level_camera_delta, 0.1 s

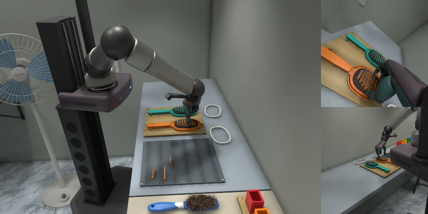R 92 605 937, 0 100 0, -2 0 100, 33, tips 15 13 124, 15 80 125, 6 43 72, -10 40 64, -21 39 57. Base. Camera 647, -3 49 87, 100 6 0

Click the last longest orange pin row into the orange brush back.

R500504500500500500485t500505499i500493499m500500500r500501499l500500500 B500500500
